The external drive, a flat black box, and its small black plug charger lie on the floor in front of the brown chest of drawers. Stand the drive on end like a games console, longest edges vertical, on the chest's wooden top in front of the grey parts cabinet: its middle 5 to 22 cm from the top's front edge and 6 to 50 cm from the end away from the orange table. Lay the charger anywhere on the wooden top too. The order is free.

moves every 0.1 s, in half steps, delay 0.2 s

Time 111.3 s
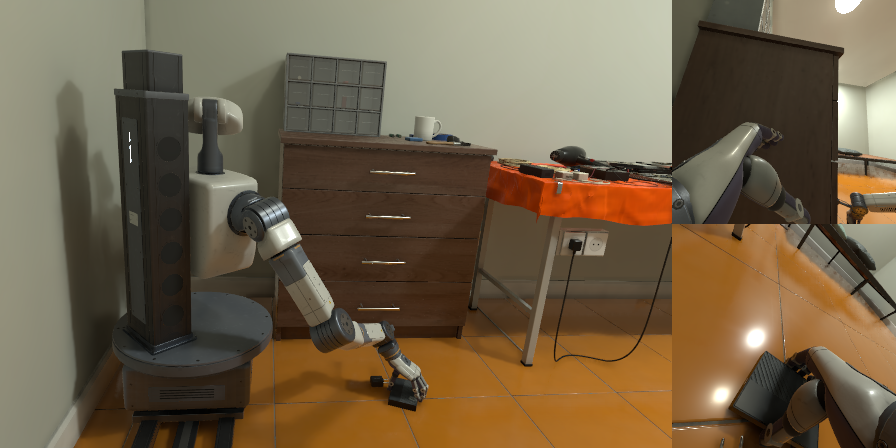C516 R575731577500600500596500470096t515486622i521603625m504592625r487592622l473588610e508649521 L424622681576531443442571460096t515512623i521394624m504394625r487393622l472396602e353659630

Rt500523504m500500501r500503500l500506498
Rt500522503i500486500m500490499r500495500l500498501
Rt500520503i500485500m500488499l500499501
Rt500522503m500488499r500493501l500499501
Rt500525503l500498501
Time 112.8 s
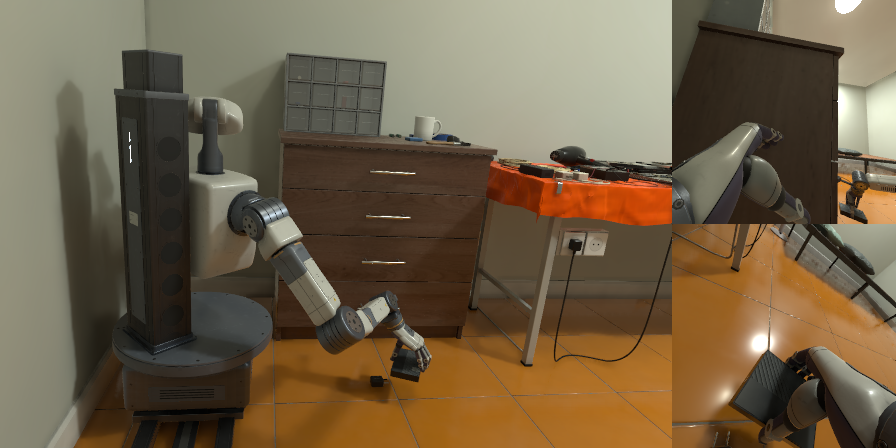C516 R573695580498599511597504475086t516494625i521595626m504594625r487594622l473591609e513640506 L425622681576531443442571460096t515512623i521394624m504394625r487393622l472396602e353660630

R487388523529486505500t499538502i500480501m501485499e514462459
R488386524529486505500e512462463
R488388524531486504500e512462466
R490388523531486504500
R490390523532486506500
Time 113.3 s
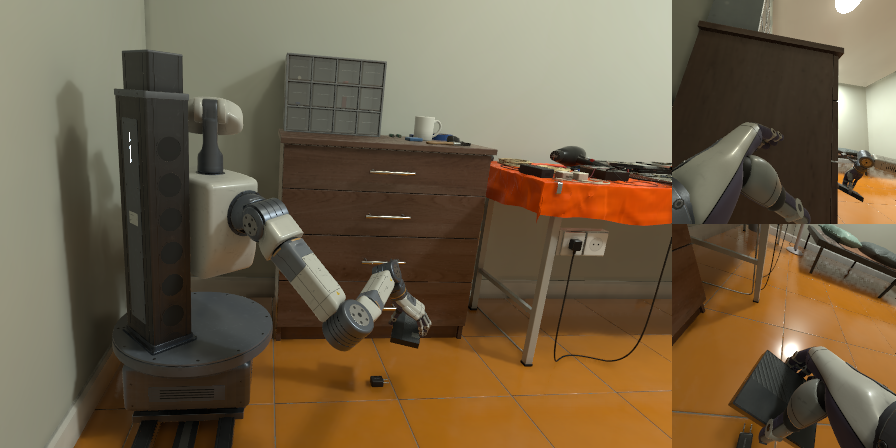C516 R570666587493593536599512489086t516493625i521595626m504594625r487594622l473590609e516631496 L424622681576531443442571460096t515512623i521394624m504394625r487393622l472396602e353659630

R489388526532486506500
R488390524531486504500
R488388524531488504500
R488388524531488504500
R489390526529488505500
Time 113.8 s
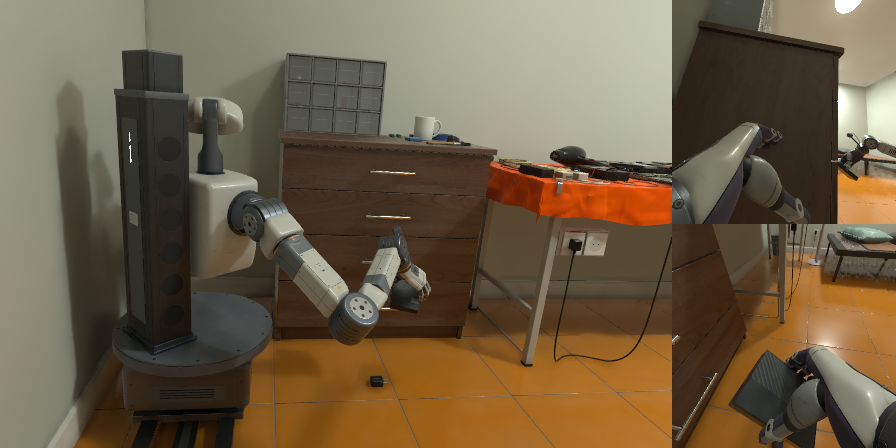C516 R567640593484581557599517503086t516493625i521595626m504594625r487594622l473590609e519624492 L424622681576531443442571460096t515512623i521394624m504394625r487393622l472396602e353659630

R489390526528486504500e518484511
R488388527528488504500e521482514
R487390525528488504500
R488392524525488503500
R489392526525488503500
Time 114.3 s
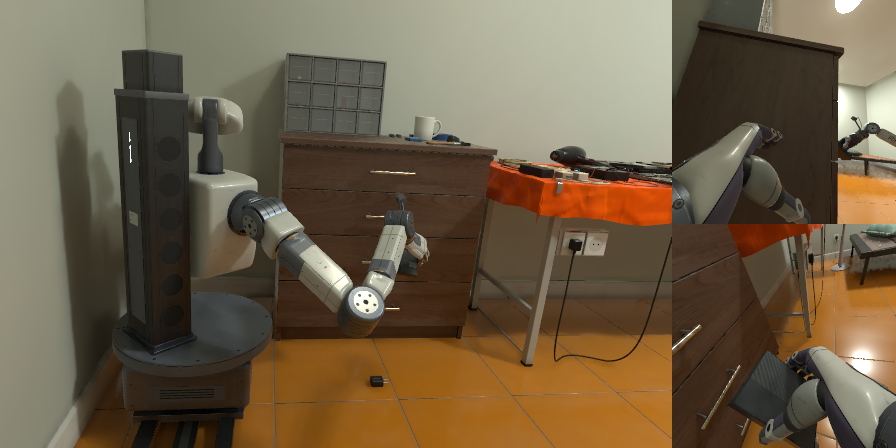C516 R563611601475564573597517518086t515493625i521595626m504594625r487594622l473590609e523621495 L424622681576531443442571460096t515512623i521394624m504394625r487393622l472396602e353659630

R488390527525490503500
R488390527524490505500
R488388527524490505500
R488390527522490503500
R488390527522492503500
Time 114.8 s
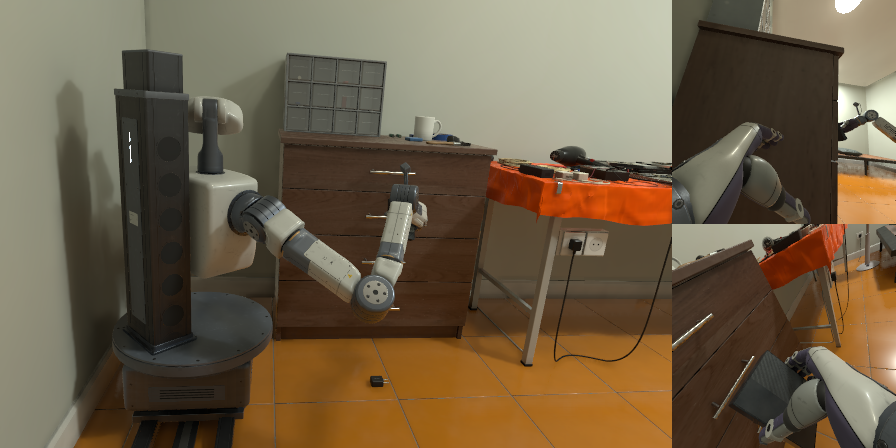C516 R560580608465545582594514532086t515493625i521595626m504594625r487594622l473590609e531615505 L425622681576531443441571460096t515512623i521394624m504394625r487393622l472396602e353659630

R488390527522492503500
R488390527522492503500
R488390527520492503500
R486388528520492503500
R486390528520492503500
